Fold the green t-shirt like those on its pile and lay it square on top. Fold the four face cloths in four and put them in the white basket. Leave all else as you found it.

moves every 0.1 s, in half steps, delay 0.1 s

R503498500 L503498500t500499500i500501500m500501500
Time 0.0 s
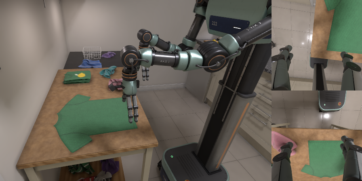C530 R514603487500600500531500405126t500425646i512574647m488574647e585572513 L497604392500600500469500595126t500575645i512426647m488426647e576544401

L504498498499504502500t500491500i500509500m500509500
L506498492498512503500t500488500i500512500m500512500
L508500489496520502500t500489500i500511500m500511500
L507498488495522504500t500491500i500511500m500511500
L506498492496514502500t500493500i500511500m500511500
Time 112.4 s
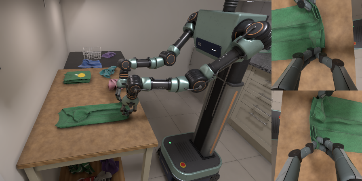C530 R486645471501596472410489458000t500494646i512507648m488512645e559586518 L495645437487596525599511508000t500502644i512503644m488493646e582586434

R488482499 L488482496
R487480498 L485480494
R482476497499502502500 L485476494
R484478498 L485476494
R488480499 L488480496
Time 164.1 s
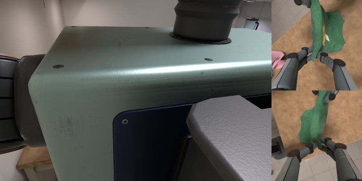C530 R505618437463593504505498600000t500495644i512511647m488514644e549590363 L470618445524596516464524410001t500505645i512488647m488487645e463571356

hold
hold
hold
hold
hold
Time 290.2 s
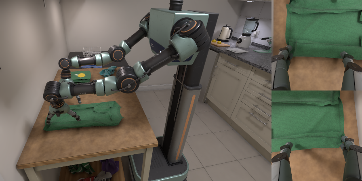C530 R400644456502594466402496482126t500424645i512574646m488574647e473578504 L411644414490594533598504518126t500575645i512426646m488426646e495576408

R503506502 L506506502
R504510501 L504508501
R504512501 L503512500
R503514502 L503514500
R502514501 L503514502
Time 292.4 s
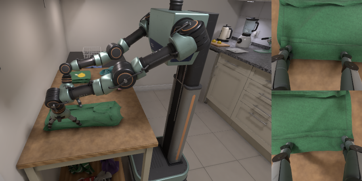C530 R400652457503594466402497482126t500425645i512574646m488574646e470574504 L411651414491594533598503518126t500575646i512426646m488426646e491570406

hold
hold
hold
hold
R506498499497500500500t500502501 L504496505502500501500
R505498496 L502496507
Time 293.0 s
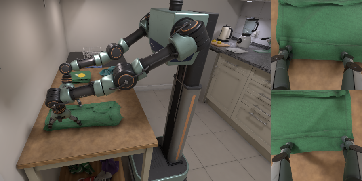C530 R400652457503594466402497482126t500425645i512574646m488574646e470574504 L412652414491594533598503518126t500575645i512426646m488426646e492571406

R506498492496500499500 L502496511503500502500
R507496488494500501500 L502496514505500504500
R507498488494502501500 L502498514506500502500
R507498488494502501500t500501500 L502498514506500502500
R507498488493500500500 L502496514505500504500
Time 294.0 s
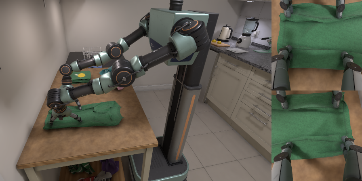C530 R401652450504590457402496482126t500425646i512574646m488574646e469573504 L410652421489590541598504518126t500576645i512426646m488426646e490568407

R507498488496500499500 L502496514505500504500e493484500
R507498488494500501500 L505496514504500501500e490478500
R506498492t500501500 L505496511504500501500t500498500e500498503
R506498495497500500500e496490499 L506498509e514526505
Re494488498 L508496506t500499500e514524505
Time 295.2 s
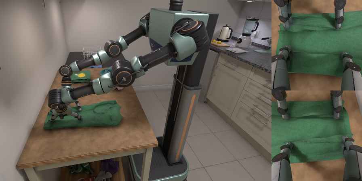C530 R402652446505588453402496482126t500425645i512574646m488574646e468570503 L410652425487588545598505518126t500575646i512426646m488426646e490568407

R510454507500502503500 L509454504496498502500
R511448513499502504500 L512448507492496501500
R513446519501500506500m500500499 L512446507490494500500
R516448536502500504500 L515448506487494501500
R522454548502500504500 L521454508486494499500
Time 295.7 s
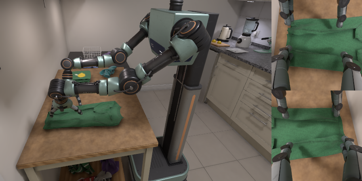C530 R404640449502589454402493483126t500425646i512574646m488573647e477583504 L411640425486590541598506521126t500575646i512426646m488426646e498581412

R520466547502502504500m500501500 L521466508487494501500
R517480535502502504500t500499500 L515478506493496500500
R508490516 L509490501497498500500
hold
R501498498
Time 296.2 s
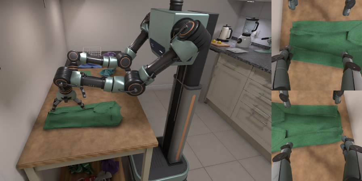C530 R408633459498589455402490484126t500425645i512574646m488574647e484591509 L415632427484593531597509524126t500575646i512426646m488426646e503586419

hold
hold
hold
hold
L500500500
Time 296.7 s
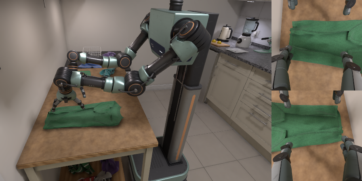C530 R408632459499589455402490484126t500424645i512574646m488574647e484591509 L415632427484593532597509524126t500575646i512426646m488426646e503586419

hold
hold
hold
B499500500
B491501500
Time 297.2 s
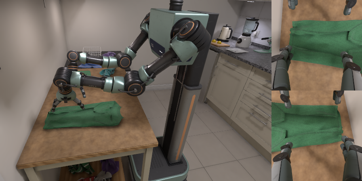C530 R408633459499589455402490484126t500424645i512574646m488574647e484590509 L415633427484593532597509524126t500575646i512426646m488426646e503586419

B477502500
L509494501 B463503500
B452503500
B444504500
B441504500
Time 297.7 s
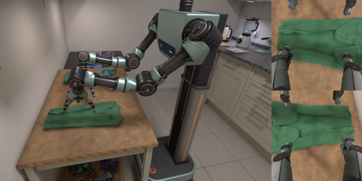C530 R425632462499589455402490484126t500424645i512574646m488574647e499591511 L432633430484593532597509524126t500575646i512426646m488426646e518586421

B444504500
B450504501
B459504501
B473502500
B487501500
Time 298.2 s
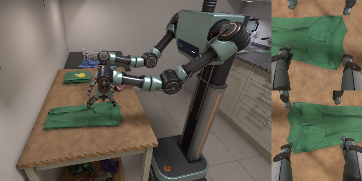C530 R453632466498589455402490484126t500424645i512574646m488574647e527590516 L460632434483593532597509524126t500575646i512426646m488426646e546586426

hold
R494502501
hold
hold
hold
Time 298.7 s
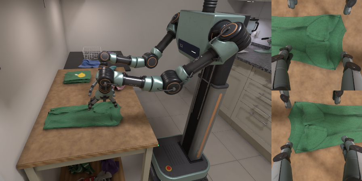C530 R453633466499589455402491484126t500424645i512574646m488574647e530590516 L460633434484594532597508524126t500575646i512426646m488426646e549586426

hold
hold
hold
hold
Rt500502500i500498500m500498500 L502500501t500498500i500502500m500502500
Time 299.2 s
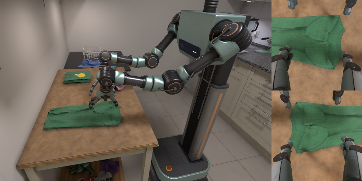C530 R454632466499589455402490484126t500424645i512574646m488574647e530590516 L461633434484593532597509524126t500575646i512426646m488426646e550586426

R502498501t500511500i500489500m500490500 L500502503t500490500i500511500m500511500
Rt500512500i500488500m500488500 L498504506498500499500t500488500i500512500m500513500
R498500499t500511500i500488500m500489500 L495506506t500489500i500512500m500512500
R497500500t500508500i500489500m500490500 L495508506497500500500t500492500i500511500m500511500
R499500502502500501500t500507500i500488500m500489500 L496508505497498500500t500494500i500512500m500512500
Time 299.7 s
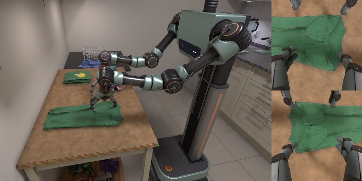C530 R453633466499589455402490484106t500437646i512561647m488561647e530590516 L460634435484594531597508524106t500563646i512440647m488440647e548585427

R500500500t500506500i500488500m500489500 L498508506498498499500t500495500i500512500m500512500
R500500500t500506500i500488500m500489500 L498508506498500499500t500494499i500512500m500512500
R497500500t500506500i500488500m500489500 L496508505t500493499i500512500m500512500
R497500500t500507500i500488500m500489500 L496508505497498500500t500492500i500512500m500512500
R498500499t500508500i500488500m500489500 L499508504t500491500i500512500m500512500
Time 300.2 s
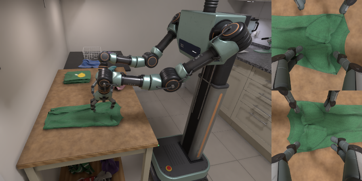C530 R452633466498590456402490484080t500447646i512543647m488545647e529590516 L458637437485595529597508525079t500553645i512457647m488457647e547583427

R500500500503500500500t500509500i500489500m500489500 L499510504498500499500t500491500i500511500m500511500
R499500502t500509500i500495500m500490500 L498510503498500499500t500490500i500505500m500505500
Rt500509500i500496500m500495500 L498510503498500499500t500491500i500504500m500504500
R500500500t500509500m500496500 L500510503497498498500t500489500
R498500499i500499500m500499500 L500510503t500498500i500504500m500504500
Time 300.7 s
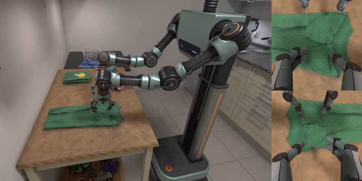C530 R451634467499590457402491483056t500459646i512532647m488533647e528589516 L457641438486595527596507525055t500540646i512468647m488468647e546581428

R497500500t500506499i500493499m500492499 L500510503497500500500t500489498i500510498m500510498
R499500502i500499500m500499500 L502510501t500498500i500501500m500501500
R499500502502498501500t500507499i500495499m500495499 L502510501t500488498i500506499m500506499
R500500500t500503500i500502500m500502500 L504510501t500500501i500495501m500495501
R498500499 L504510501
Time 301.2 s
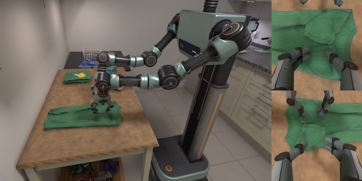C530 R450635467499591458402490482043t500468645i512528646m488528647e527588516 L457644438486596525596507526038t500529645i512474646m488474646e545580428

L503512500
R499500502 L503512500i500498500
R499500502 L503510500
R498500499 L503510500
R498500499502500501500 L503510500
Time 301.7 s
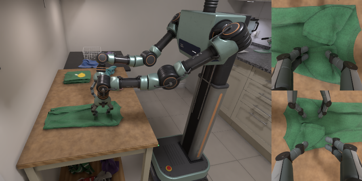C530 R449635467499591458402490482044t500468645i512530646m488530647e526587516 L457648438486596525596507526045t500532646i512470647m488470647e544580427

R500500500 L503506500
L504504501
R502498501
hold
hold
L503498500
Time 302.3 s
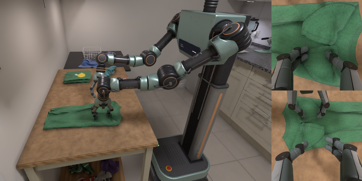C530 R449636467498591458402490482044t500468645i512530646m488530647e526586516 L457650438486596525596507526045t500532646i512470647m488470647e544579427

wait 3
L502500501
L502502501
L503502502
L503502502
L503502502
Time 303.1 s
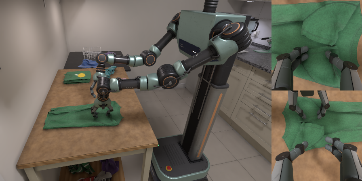C530 R449636467498591458402490482044t500468645i512530646m488530647e526586516 L457651438486596525596507526045t500532646i512470647m488470647e543579427

L503502502
L503504502
hold
hold
Lt500496500i500504500m500505500
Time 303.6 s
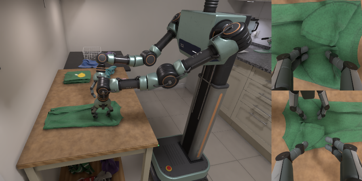C530 R449636466498591458402490482044t500468645i512530646m488530647e526586516 L457652438486596525596507526045t500532646i512470647m488470647e543578427

Lt500495500i500505500
Li500505500m500505500
Lt500495500i500505500m500505500
Lt500495500i500505500m500505500
L503504500t500495500i500505500m500506500
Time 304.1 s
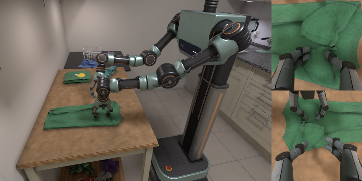C530 R449636467498591458402490482044t500468645i512530646m488530647e526586516 L457652439486596525596507526036t500528646i512475647m488475647e543578427

Lt500494500i500505500m500506500
L503502500t500499500i500505500m500506500
Li500505500m500506500
Li500505500m500506500
Li500505500m500507499
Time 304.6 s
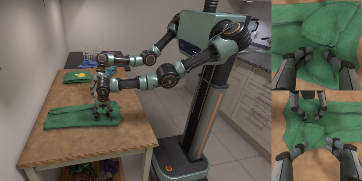C530 R449636467498591458402490482044t500468645i512530646m488530647e526586516 L456652439486596525596507526028t500526646i512482647m488480647e542578427

Li500505500m500507499
L504504501498500499500i500505500m500507499
Li500505500m500507500
Li500505500
L507504500i500505500m500507499
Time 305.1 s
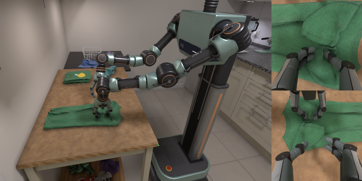C530 R449636467498591458402490482044t500468645i512530646m488530647e526586516 L456651439486596525596507526023t500527646i512489647m488486648e542577427

Li500505500m500502499
Li500505500
Li500506500
Li500506500
Lt500493498i500504498m500506498
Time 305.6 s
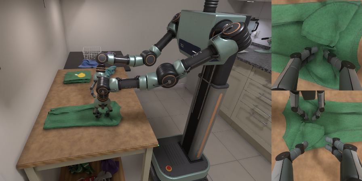C530 R449636467498591458402490482044t500468645i512530646m488530647e526586516 L456652439486596525596507526018t500526646i512496647m488486647e542577427

Lt500482494i500510494m500515494
Lt500473489i500516489m500522490
Lt500476489i500516490m500521490
Lt500481491i500516491m500515493
L504500501t500481491
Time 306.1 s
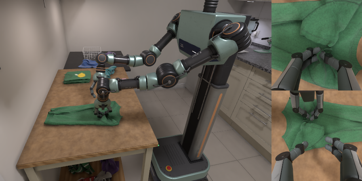C530 R449636467498591458402490482044t500468645i512530646m488530647e526586516 L456652439487596525596507526000t500514642i512502644m488500642e542577427

Lm500511495
L503500500i500517491
L503502500
L504502501
Lm500511495
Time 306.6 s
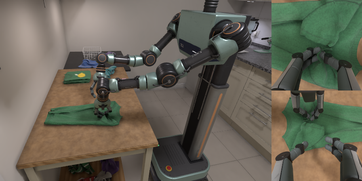C530 R449636467498591458402490482044t500468645i512530646m488530647e526586516 L456652439486596525596507526000t500514643i512502644m488501642e542577427

hold
L504504501m500512494
Lt500480490i500517490
hold
L504502501
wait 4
L504490501
L506476499
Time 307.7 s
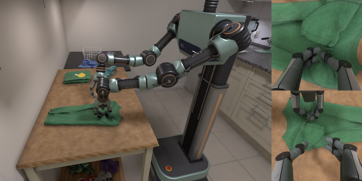C530 R449636467498591458402490482044t500468645i512530646m488530647e526586516 L456652439486596524596507526000t500515643i512502644m488501642e542577427

L506468499
L506466499
L504478501
L503490500
hold
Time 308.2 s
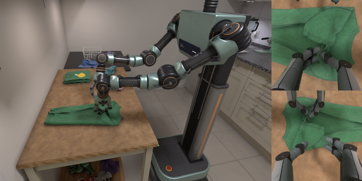C530 R449636467498591458402490482044t500468645i512530646m488530647e526586516 L457646438486596525596507526000t500515643i512502644m488501643e544580428

hold
hold
hold
R504500491500502500500 L504494495503500502500
R506502482 L503492490505500504500
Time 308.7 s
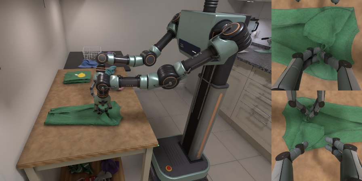C530 R449636466498591458402490483044t500468645i512530646m488530647e526586516 L457646438486596525596507526000t500515643i512502644m488501643e544579428

R507508473498504499500 L501490481508500503500
R509514467497506500500 L502488477509500504500
R510518465497506500500 L502484474511500505500
R512520467497506500500 L503484475511500505500
R510522470497506500500 L502486474509500504500
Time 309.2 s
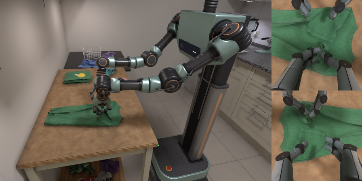C530 R450640458497590457401490487044t500468645i512530646m488530647e527586512 L456643433482593533596509526000t500515643i512502644m488501643e546582424

R509528474498506499500 L502486477509502504500
R508532479500504500500 L500486476511502505500
R507532483499502502500 L500486476511500505500
R507526490499502502500 L501488481508500503500
R506520495 L502490487506500502500
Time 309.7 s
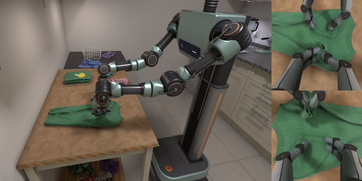C530 R452648452495590456401490491044t500468645i512530646m488530647e528585509 L456640426479589541596511527000t500515643i512502644m488501643e547583417

hold
L503496500
hold
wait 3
R502500501
hold
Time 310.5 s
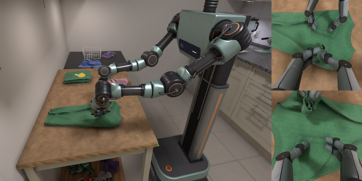C530 R452650451495590456401490491044t500468645i512530646m488530647e528585509 L456639425478588543596511527000t500515643i512502644m488501643e547583415

R503500500
hold
hold
hold
R503498500
R502498497
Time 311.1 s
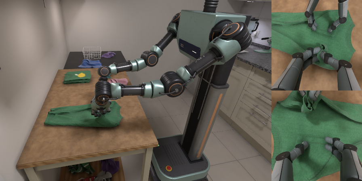C530 R452651451495590456401490491044t500468645i512530646m488530647e528585508 L456639425478588543596511527000t500515643i512502644m488501643e547583415

R503498492497502500500
R504498488494504501500
R503496485494506501500
R503494485494506501500
R503496485494504501500
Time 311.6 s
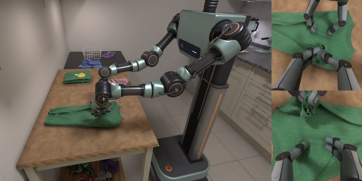C530 R452651448493588453401490495044t500468645i512530646m488530647e528585508 L456639425478588543596511527000t500515643i512502644m488501643e547583415

R502498487496504502500
R502498487496504502500
R503498485494504501500
R502498484494504501500
R502500484494504501500
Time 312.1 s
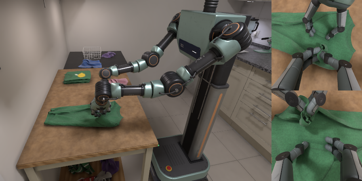C530 R452651443491586449401489499044t500468645i512530646m488530647e529585507 L456639425478588543596511527000t500515643i512502644m488501643e547583415

R503500485496506502500
R503498485496506502500
R503498485496504499500
R504498488497502500500
R504500495499502502500
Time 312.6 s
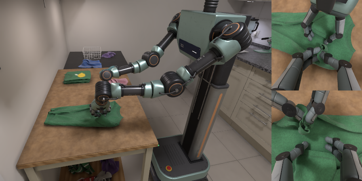C530 R452651439488584446401488504044t500468645i512530646m488530647e529584505 L456639425478588543596511527000t500515643i512502644m488501643e547583415

R503500500
hold
hold
hold
R502488504
R501478506
